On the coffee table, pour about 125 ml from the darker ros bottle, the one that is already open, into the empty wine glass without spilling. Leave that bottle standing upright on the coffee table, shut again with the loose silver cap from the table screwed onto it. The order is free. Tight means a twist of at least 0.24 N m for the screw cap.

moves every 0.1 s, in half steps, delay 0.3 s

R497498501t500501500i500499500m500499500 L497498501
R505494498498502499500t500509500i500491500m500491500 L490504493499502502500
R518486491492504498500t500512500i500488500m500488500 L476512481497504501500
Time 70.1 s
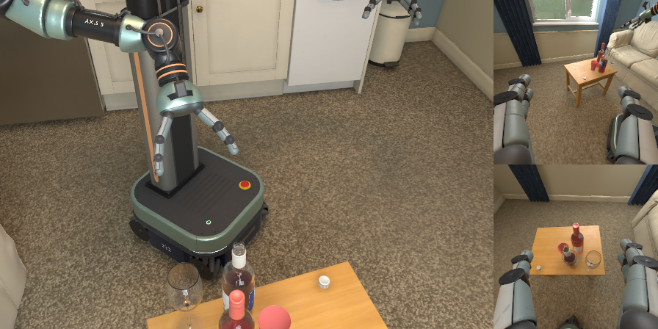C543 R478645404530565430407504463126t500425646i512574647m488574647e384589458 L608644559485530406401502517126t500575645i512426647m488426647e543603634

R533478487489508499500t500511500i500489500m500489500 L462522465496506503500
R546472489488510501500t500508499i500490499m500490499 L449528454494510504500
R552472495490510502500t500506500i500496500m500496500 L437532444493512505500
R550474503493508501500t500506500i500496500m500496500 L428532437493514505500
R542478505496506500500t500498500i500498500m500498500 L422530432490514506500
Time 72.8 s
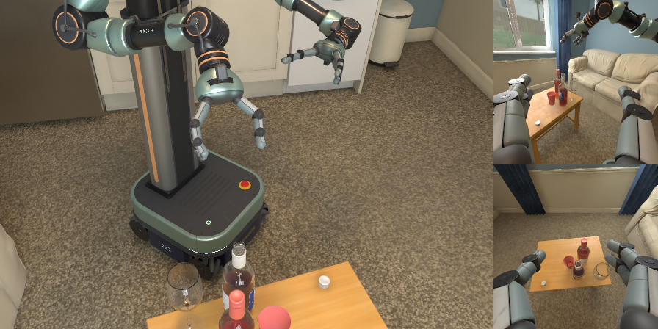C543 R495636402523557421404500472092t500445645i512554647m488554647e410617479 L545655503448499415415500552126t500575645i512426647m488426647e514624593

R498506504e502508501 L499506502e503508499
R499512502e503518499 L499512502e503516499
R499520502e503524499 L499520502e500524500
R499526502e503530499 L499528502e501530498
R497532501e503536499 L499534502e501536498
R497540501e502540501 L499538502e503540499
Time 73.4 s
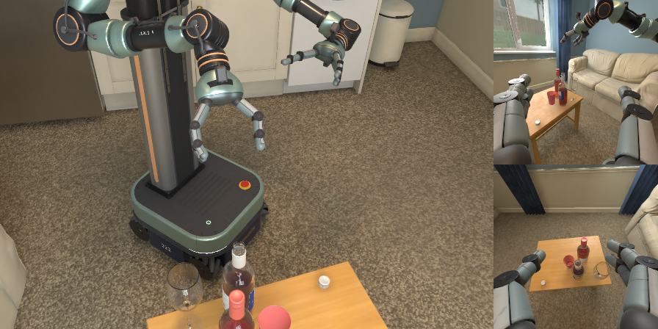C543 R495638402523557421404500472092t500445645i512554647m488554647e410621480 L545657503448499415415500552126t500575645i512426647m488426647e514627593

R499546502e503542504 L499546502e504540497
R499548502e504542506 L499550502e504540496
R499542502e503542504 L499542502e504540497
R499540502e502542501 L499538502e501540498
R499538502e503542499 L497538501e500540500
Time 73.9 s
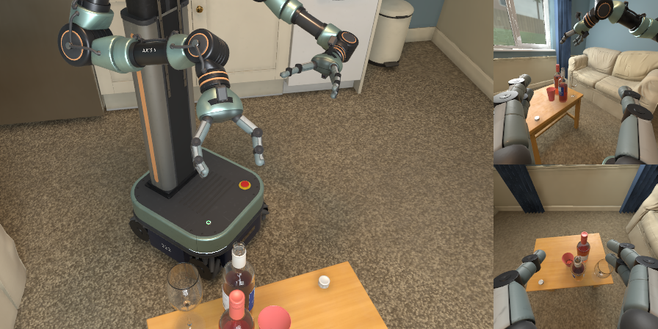C543 R495650402523557421404500472092t500445645i512554647m488554647e411631480 L545669503448499415415500552126t500575645i512426647m488426647e515637593

R497538501e503540499 L499538502e500540500
R499538502e502540501 L499540502e501540498
R499536502e503540499 L499538502e501540498
R499534502e503540499 L499534502e500540500
R499536502e503540499 L499536502e500540500
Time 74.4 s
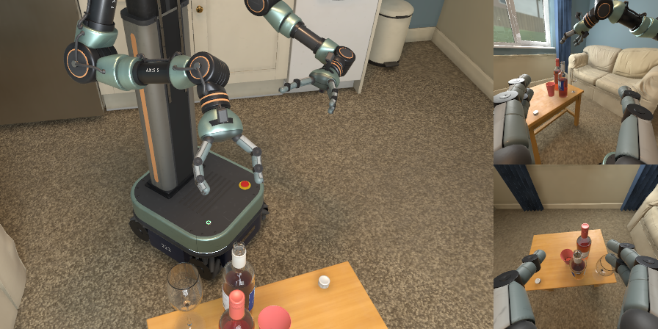C543 R495661402523557421404500472092t500445645i512554647m488554647e411643481 L545681503448499415415500552126t500575645i512426647m488426647e515649593

R499538502e503540499 L499538502e501540498
R497536501e501540498 L499536502e501540498
R497540501e502542501 L499540502e501540498
R499540502e502542501 L499540502e501540498
R499536502e502542501 L500538500e501540498
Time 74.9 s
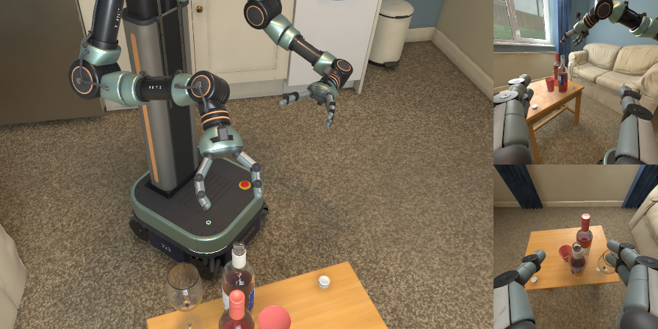C543 R495672402523557421404500472092t500445645i512554647m488554647e411654480 L545691503448499415415500552126t500575645i512426647m488426647e515660593

R499536502e503542499 L500536500e500542500
R499540502e502542501 L497540501e500542500
R499538502e502542501 L497540501e500540500
R499538502e502540501 L499540502e503540499
R499538502e503542499 L499538502e503540499
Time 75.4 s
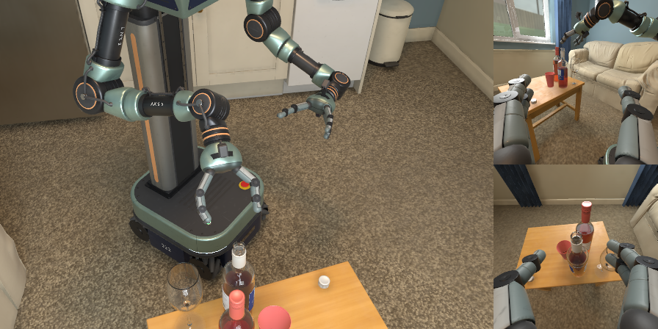C543 R495684402523557421404500472092t500445645i512554647m488554647e411665480 L545703503448499415415500552126t500575645i512426647m488426647e515671593

R497538501e502540501 L499538502e500540500
R497536501e501540498 L499538502e500540500
R499538502e503542499 L499538502e500540500
R499538502e503542499 L499536502e500540500
R499540502e502542501 L499540502e501540498
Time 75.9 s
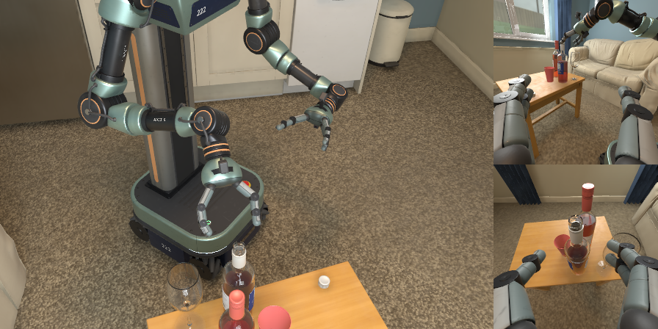C543 R495695402523557421404500472092t500445645i512554647m488554647e410676480 L545714503448499415415500552126t500575645i512426647m488426647e515682593

R499538502e503542499 L500540500e501540498
R499538502e503542499 L500538500e501540498
R499538502e503542499 L499538502e501540498
R499536502e503540499 L499536502e500540500
R499538502e503540499 L499538502e500540500
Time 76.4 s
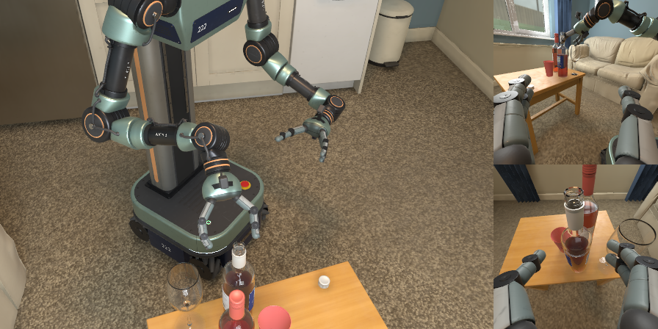C543 R495706402523557421404500472092t500445645i512554647m488554647e411688480 L545725503448499415415500552126t500575645i512426647m488426647e515694593

R498538499e503540499 L499538502e500540500
R498534499e501540498 L499536502e500540500
R499528502e503540495 L500528500e497540501
R499522502e503534495 L500522500e496534503
R499514502e502522496 L499514502e499522502
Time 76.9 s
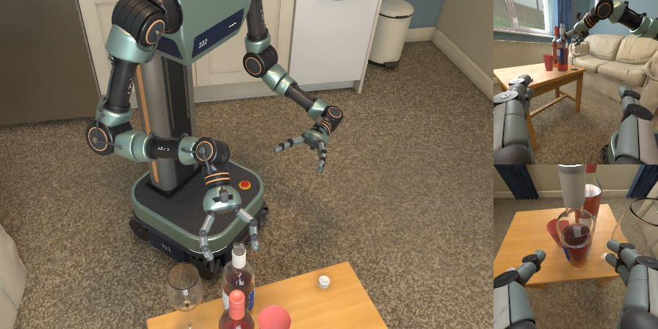C543 R495717402523557421404500472092t500445645i512554647m488554647e411699480 L545736503448499415415500552126t500575645i512426647m488426647e515705593

L499506502
hold
hold
hold
R502508487
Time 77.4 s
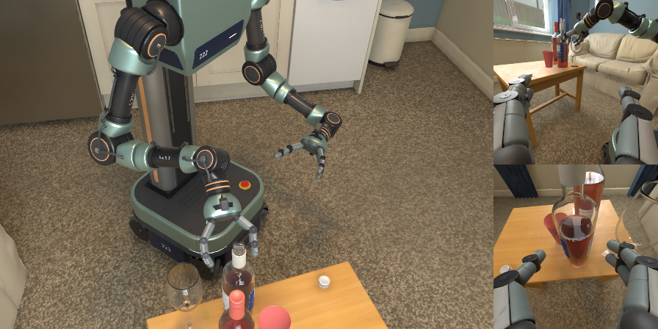C543 R495721402523557421404500472092t500445645i512554647m488554647e410703479 L545741503448499415415500552126t500575645i512426647m488426647e514710593

R505518476
R510528462
R513532457
R513532457
R510526462
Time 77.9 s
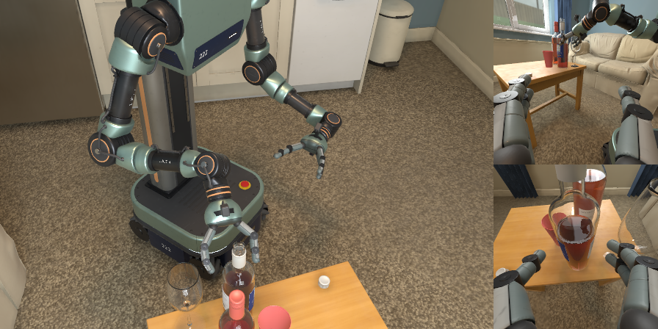C543 R497725397523557421404500472092t500445645i512554647m488554647e412703476 L545741503448499415415500552126t500575645i512426647m488426647e514710593

R508520470
R505514480
R502504492
hold
R499498502
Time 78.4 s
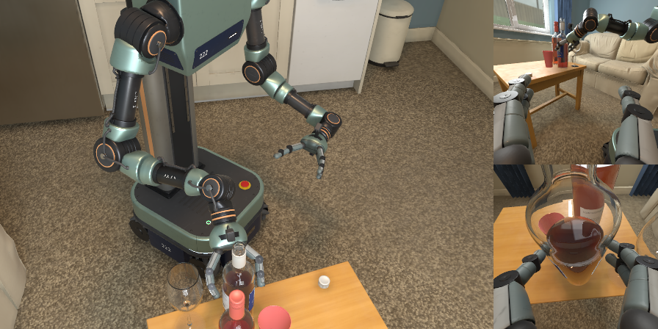C543 R499733387523557421404500472092t500445645i512554647m488554647e417703472 L545741503448499415415500552126t500575645i512426647m488426647e514710593

Rt500506500i500496500m500496500
Ri500495500m500495500
Ri500495500m500495500
Ri500495500m500495500
Ri500495500m500495500
Rt500501500i500495500m500495500
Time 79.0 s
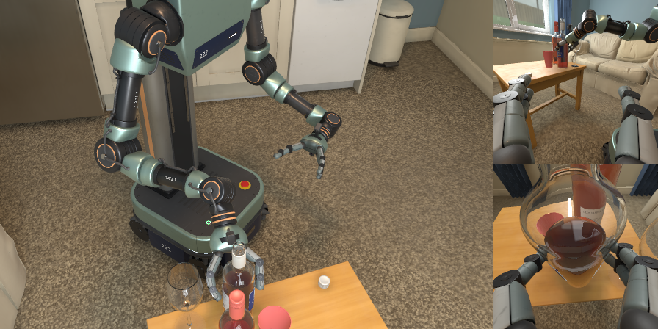C543 R499733387523557421404500472083t500450645i512550646m488550646e417703472 L545741503448499415415500552126t500575645i512426647m488426647e514710593

Rt500503500i500495500m500495500
Rt500504500i500495500m500495500
Rt500504500i500495500m500499500
Rt500503500i500499500
Rt500503500
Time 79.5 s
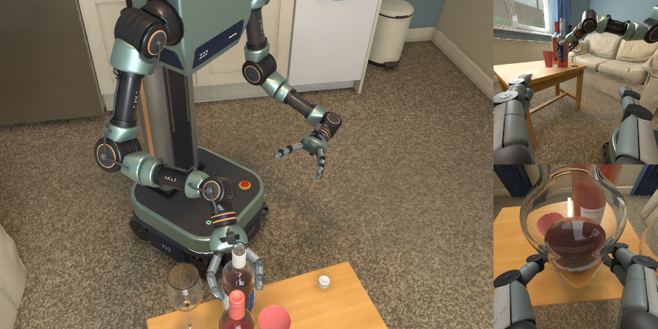C543 R499733387523557421404500472074t500453645i512543646m488544646e417703472 L545741503448499415415500552126t500575645i512426647m488426647e514710593

Rt500505500
hold
Rt500505500i500495500m500495500
Rt500514498i500487499m500487499
Rt500524496i500480498m500479498
Rt500526495i500479497m500479497
Rt500527494i500477496m500477497
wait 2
R500484500
R499470502500502500500
R495448506497502501500
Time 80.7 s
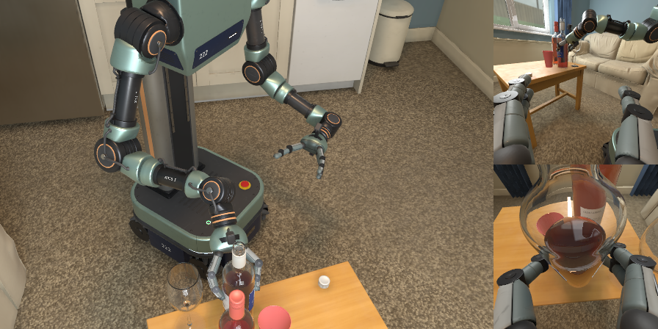C543 R499733387523557421404500472066t500459645i512541647m488543646e417703472 L545741503448499415415500552126t500575645i512426647m488426647e514710593

R487438518498504504500
R462448541497508510500 L498498504
R441468560496514516500
R432484569496516518500
R431490571496516518500
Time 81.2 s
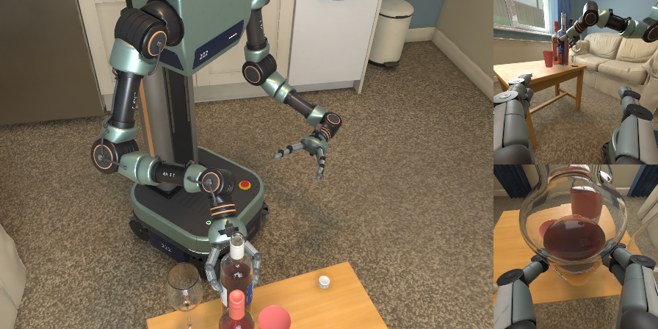C543 R497724389519558421403498475066t500458645i512541647m488542647e413702470 L545741503448499415415500552126t500575645i512426647m488426647e514710593

R428494567495518520500
R425496565496520522500
R420498547496520522500
R414502524496520522500
R411506494495522524500
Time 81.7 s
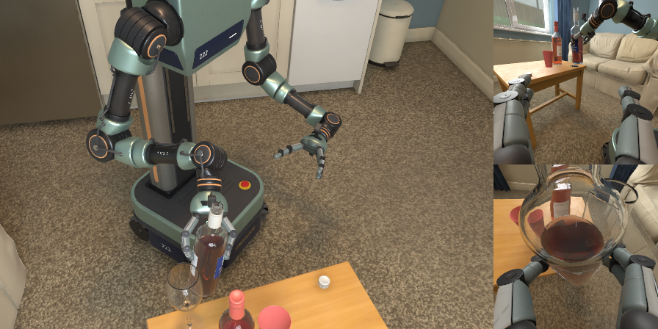C543 R477722407497557418403480490066t500458645i512541647m488542647e408704490 L545741503448499415415500552126t500575645i512426647m488426647e514710593

R419508466495520524500
R426510447496518522500
R428510437496518521500
R432508435496518521500
R433506433496516522500
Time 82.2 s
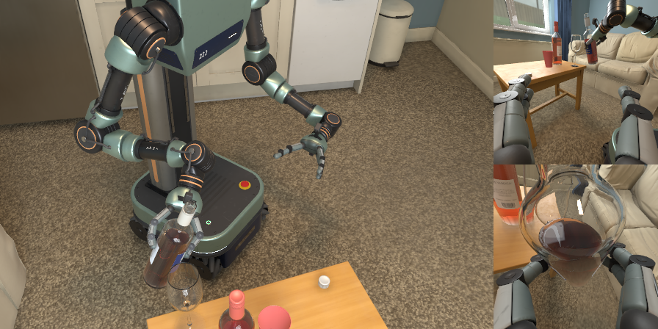C543 R454725406470550419409460509066t500458645i512540647m488542647e396697480 L545741503448499415415500552126t500575645i512426647m488426647e514710593

R438502440496514525500
R442494451498514530500
R461484471501508534500i500480496m500480496
R477474488502504537500
R486470502502502537500
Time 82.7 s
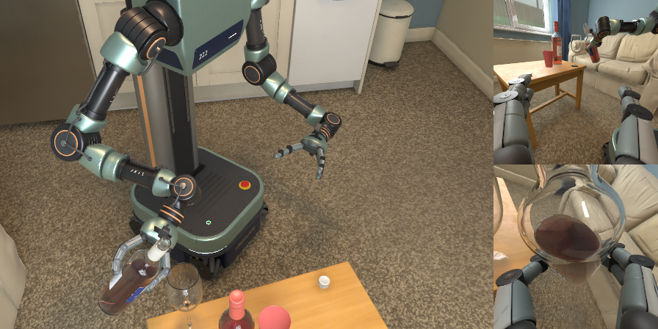C543 R435728388449539423421443523066t500457645i512540647m488541647e394689464 L545741503448500415415500552126t500575645i512426647m488426647e514710593

R491468504503500535500
R493468505504500533500
R494468504503500530500i500482497m500482497
R494474504501500525500
R496478503500500518500
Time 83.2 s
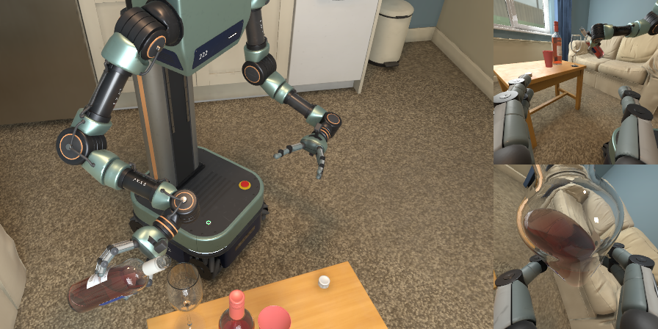C543 R429722385437522426445420523066t500456645i512539646m488540646e398692465 L545741503448500415415500552126t500575645i512426647m488426647e514710593

R498484504502500510500
R498490504500500504500
hold
hold
R501492503
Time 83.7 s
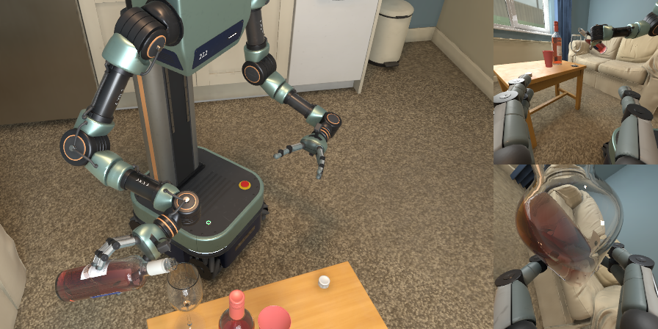C543 R428718386434513426458412522066t500456645i512539646m488540646e399693466 L545741503448500415415500552126t500575645i512426647m488426647e514710593

hold
hold
R503490504
hold
R501492503
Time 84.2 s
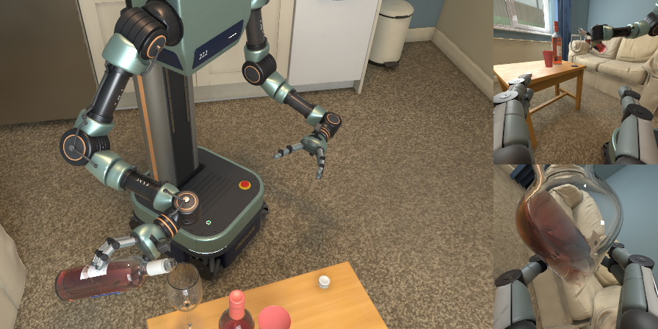C543 R428718386434513426458412522066t500456645i512539646m488540646e399693466 L545741503448500415415500552126t500575645i512426647m488426647e514710593

hold
hold
R494480504501500516500
R489464504503500530500
R488458505503500535500
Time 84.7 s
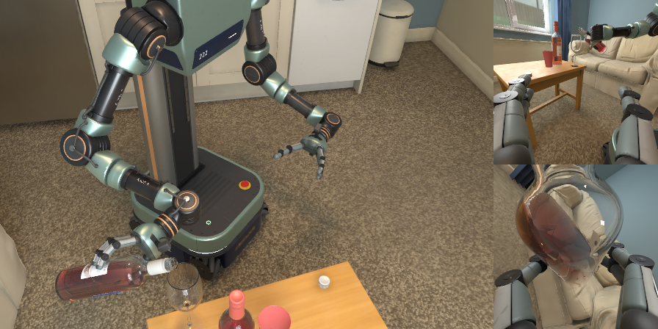C543 R428718386434513426458412522066t500456645i512539646m488540646e399693466 L545741503448500415415500552126t500575645i512426647m488426647e514710593

R491460504504498533500
R494464504502500528500
R496468503501500521500t500530494i500481497m500481497
R497476501501500516500
R499480502501500512500
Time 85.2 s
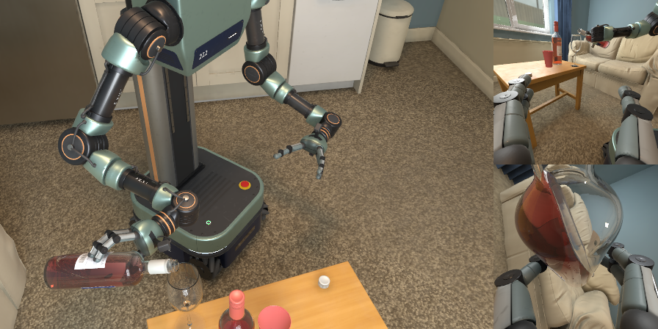C543 R426710386433498426482404519066t500456645i512538646m488540646e397692466 L545741503448500415415500552126t500575645i512426647m488426647e514710593

R498486504500500509500
R498486504499500506500
R499488502500500504500
R501488503500500504500
hold
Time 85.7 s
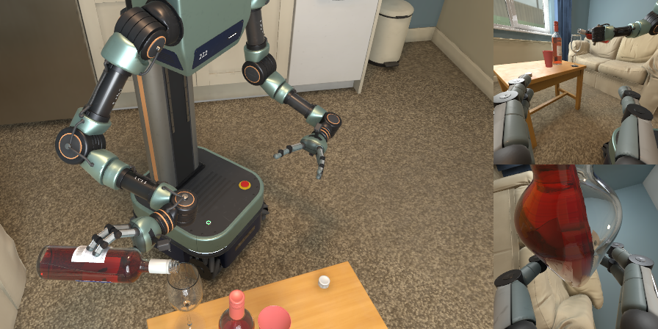C543 R425706386433491426493402518066t500455645i512538646m488539646e396691465 L545741503448500415415500552126t500575645i512426647m488426647e514710593

hold
hold
hold
hold
R499492502
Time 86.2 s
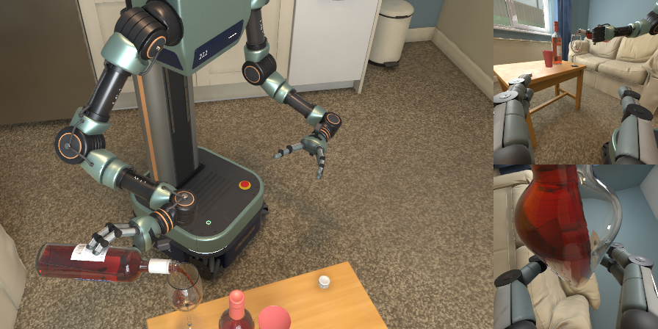C543 R426705386433490426495402518066t500455645i512538646m488539646e396691465 L545741503448500415415500552126t500575645i512426647m488426647e514710593

hold
hold
hold
hold
hold
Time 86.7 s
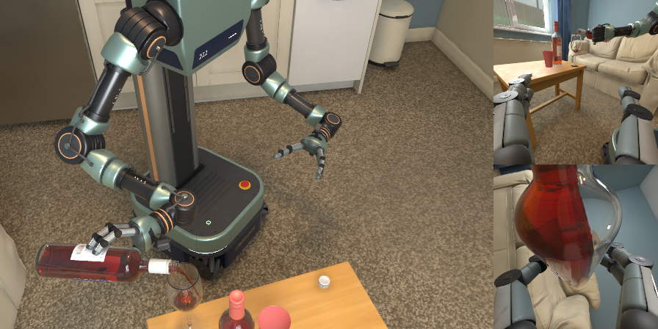C543 R426705386433490426495402518066t500455645i512538646m488539646e396691465 L545741503448500415415500552126t500575645i512426647m488426647e514710593

hold
hold
hold
hold
hold
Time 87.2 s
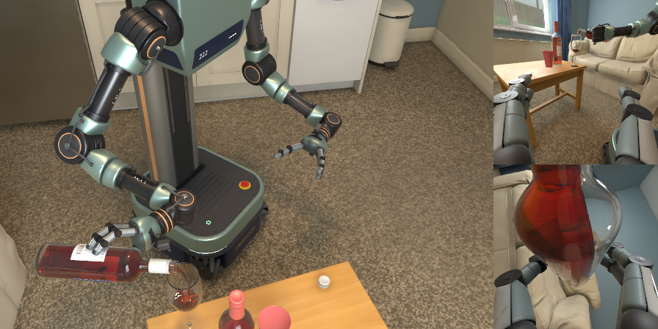C543 R426705386433490426495402518066t500455645i512538646m488539646e396691465 L545741503448500415415500552126t500575645i512426647m488426647e514710593

hold
hold
hold
hold
hold
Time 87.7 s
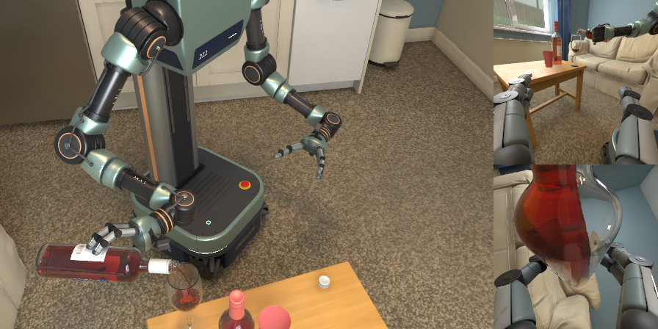C543 R426705386433490426495402518066t500455645i512538646m488539646e396691465 L545741503448500415415500552126t500575645i512426647m488426647e514710593

hold
R501492503501500503500
R501490503500500504500
hold
R499492502
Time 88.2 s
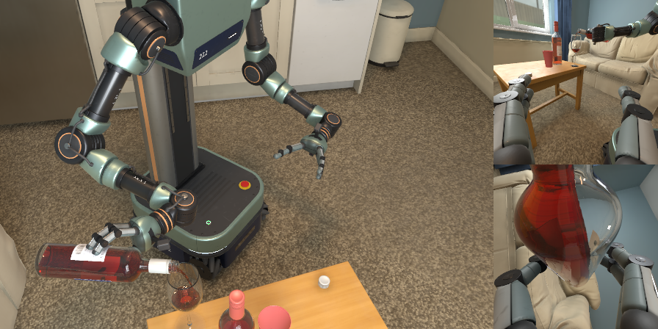C543 R426705386433490426495402518066t500455645i512538646m488539646e396691465 L545741503448500415415500552126t500575645i512426647m488426647e514710593

R499492502499500502500
hold
hold
hold
hold
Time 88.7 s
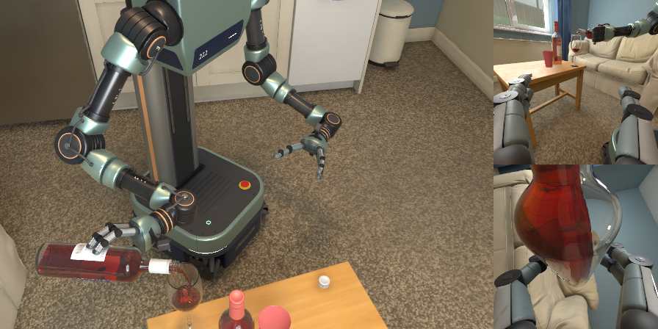C543 R426704386434489426496402518066t500455645i512538646m488539646e396691465 L545741503448500415415500552126t500575645i512426647m488426647e514710593

hold
hold
hold
hold
hold
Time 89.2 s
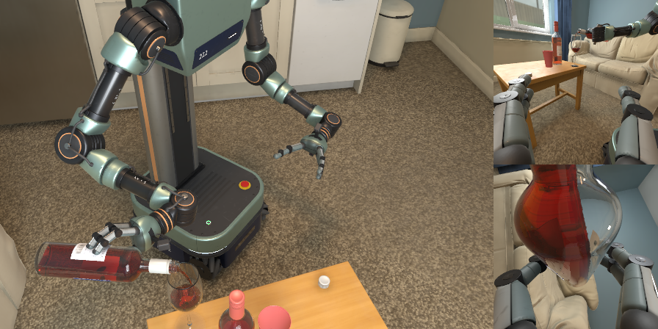C543 R426704386434489426496402518066t500455645i512538646m488539646e396691465 L545741503448500415415500552126t500575645i512426647m488426647e514710593

hold
hold
hold
hold
hold
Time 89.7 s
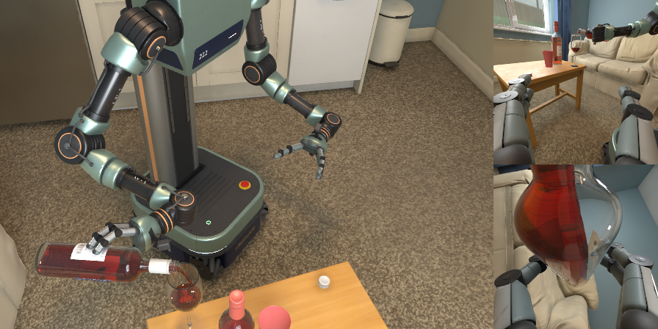C543 R426704386434489426496402518066t500455645i512538646m488539646e396691465 L545741503448500415415500552126t500575645i512426647m488426647e514710593

hold
hold
hold
hold
hold
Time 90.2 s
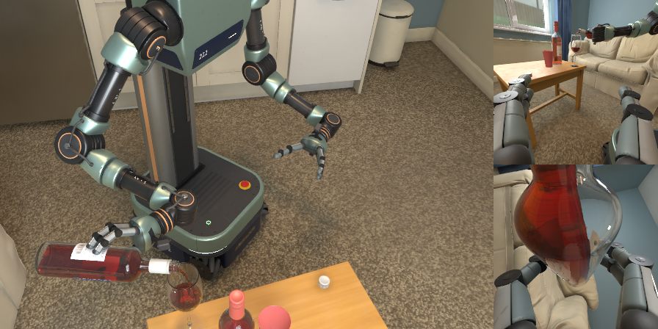C543 R426704386434489426496402518066t500455645i512538646m488539646e396691465 L545741503448500415415500552126t500575645i512426647m488426647e514710593

hold
hold
hold
hold
hold
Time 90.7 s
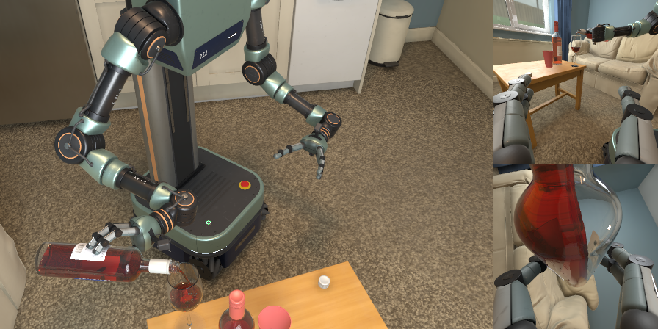C543 R426704386434489426496402518066t500455645i512538646m488539646e396691465 L545741503448500415415500552126t500575645i512426647m488426647e514710593

hold
hold
hold
hold
R498492504
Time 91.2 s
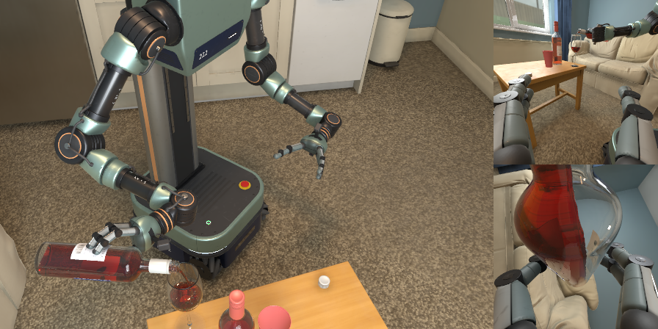C543 R426704386434489426496402518066t500455645i512538646m488539646e396691465 L545741503448500415415500552126t500575645i512426647m488426647e514710593

hold
hold
hold
R501492503499500502500
hold
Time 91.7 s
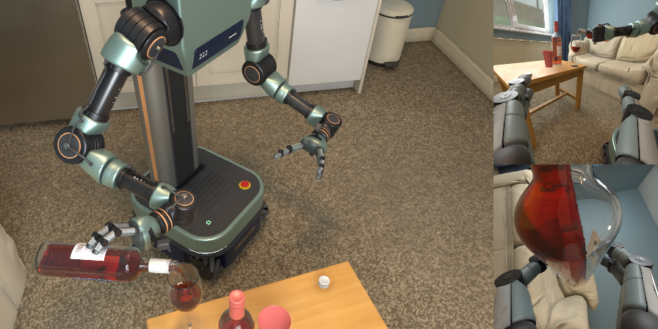C543 R425704386434489426496402518066t500455645i512538646m488539646e396691465 L545741503448500415415500552126t500575645i512426647m488426647e514710593

hold
hold
hold
hold
R499494502501500503500
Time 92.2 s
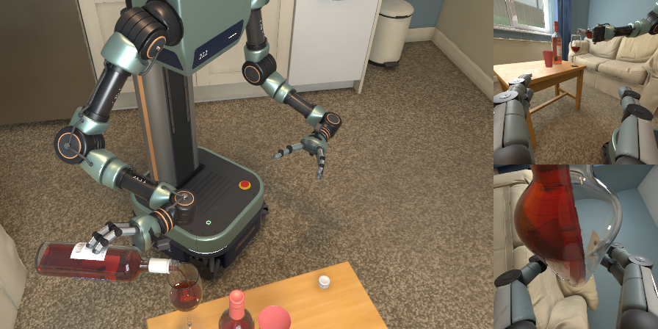C543 R426704386434489426497402518066t500455645i512538646m488539646e396691465 L545741503448500415415500552126t500575645i512426647m488426647e514710593

hold
R501496503498500499500
R501512503496500485500
R501530503496500473500
R505536503496500467500
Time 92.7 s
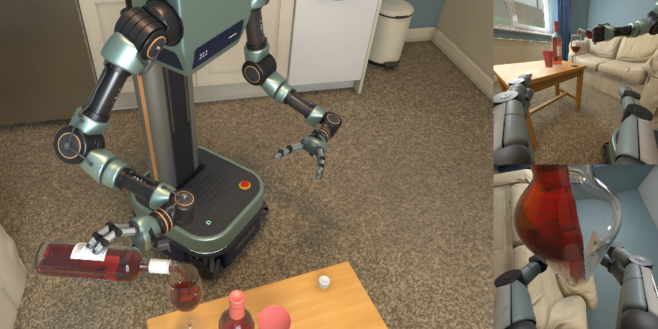C543 R426704386434489426497402517066t500455645i512538646m488539646e396691465 L545741503448500415415500552126t500575645i512426647m488426647e514710593

R507534504497500465500
R510530503495500466500
R513530502495500466500
R513528500496500467500
R511524501496500469500
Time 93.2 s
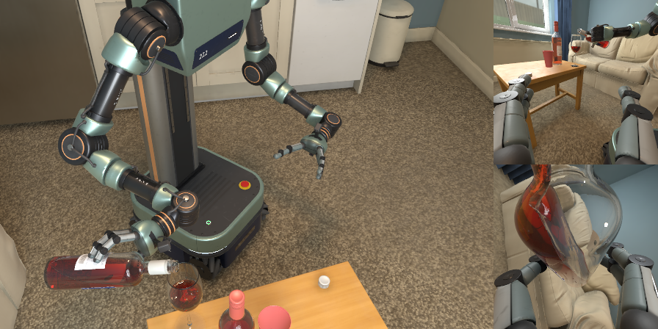C543 R427714386433505426470407520066t500455645i512538647m488539646e398693466 L545741503448500415415500552126t500575645i512426647m488426647e514710593

R509522500496500469500
R508522502496500467500
R508518502496500467500
R513516504496500467500
R526508520496498467500
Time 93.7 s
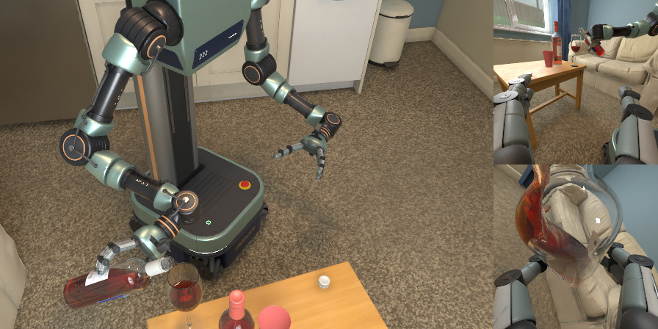C543 R430723385437524426442422524066t500456645i512538647m488539646e398692465 L545741503448500415415500552126t500575645i512426647m488426647e514710593

R539502538497496470500
R554492554498496472500
R563482565498494477500
R567478572498494481500
R564478568499494484500
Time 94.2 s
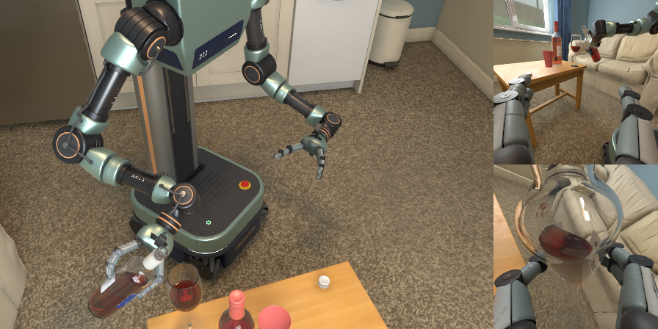C543 R438728390449540424420445524066t500456645i512538647m488539646e396692468 L545741503448500415415500552126t500575645i512426647m488426647e514710593

R568476565500494482500
R573476559498494481500
R580478540499492479500
R584480515500492478500
R583486486500492478500
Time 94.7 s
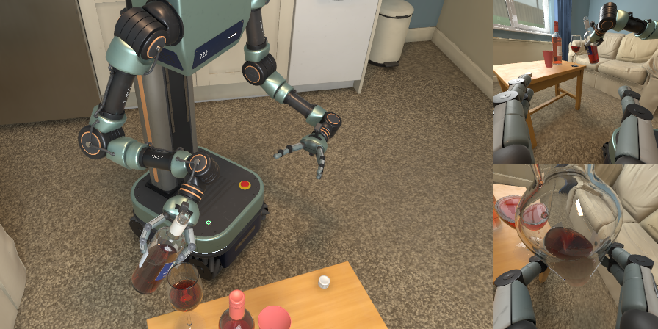C543 R457724408462549421410462520066t500456645i512538647m488540646e410705492 L545741503448500415415500552126t500575645i512426647m488426647e514710593

R580492462499492479500
R573492447498494481500
R567492442498494481500
R565492441498494481500
R560494447499494484500
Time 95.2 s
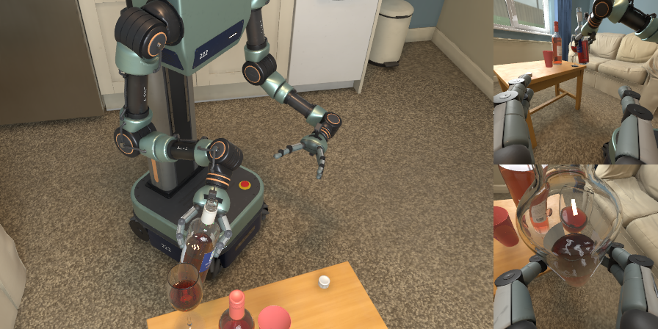C543 R480722406478555419403481513066t500456645i512539647m488540647e427709491 L545741503448499415415500552126t500575645i512426647m488426647e514710593

R555498452498494486500
R547508461499494488500
R530520475500496491500
R514530489
R505530498499498497500
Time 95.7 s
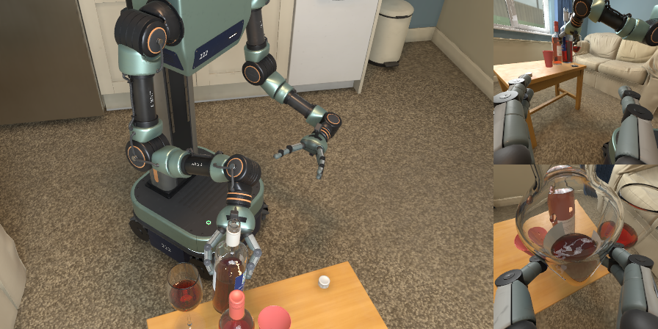C543 R497723390491557418400496509066t500456645i512539647m488540647e437708478 L545741503448499415415500552126t500575645i512426647m488426647e514710593

R501522503
R498514504
R498506504
hold
hold
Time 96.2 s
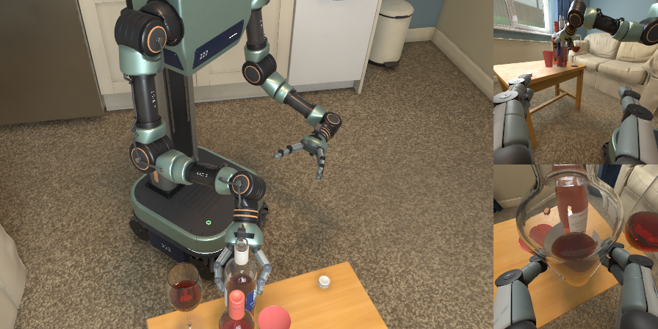C543 R500732387494557418400500507066t500456645i512539647m488540647e438708478 L545741503448499415415500552126t500575645i512426647m488426647e514710593

hold
hold
hold
R498494504
hold
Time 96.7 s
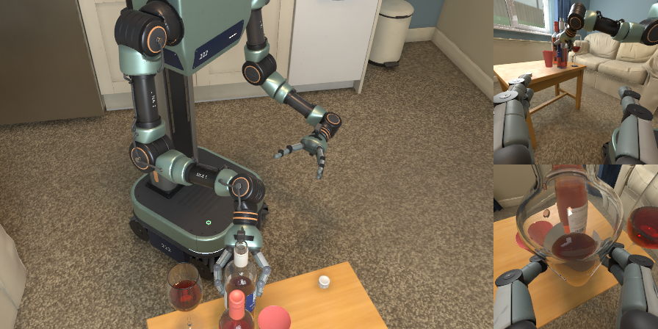C543 R500733387494557418400500507066t500456645i512539647m488540647e438708478 L545741503448499415415500552126t500575645i512426647m488426647e514710593

hold
R497498501t500515499i500490499m500490499
Rt500500501i500499500m500499500
Rt500499500i500501500m500501500
Rt500498500i500503500m500503500
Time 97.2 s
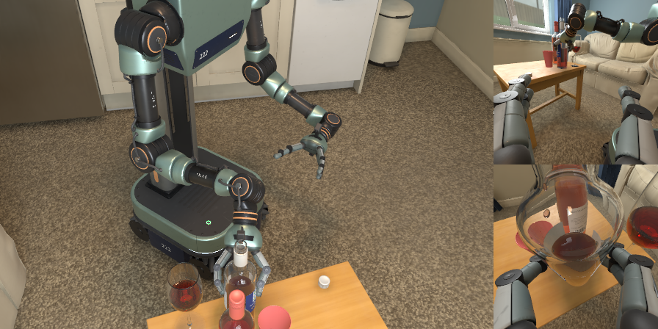C543 R500733387494557418400500507066t500456645i512539647m488540647e437708478 L545741503448499415415500552126t500575645i512426647m488426647e514710593

R500498504t500497499i500504500m500504500
Rt500493500i500510500m500508500
Rt500491500i500512500m500511500
Rt500494501
Rt500497500
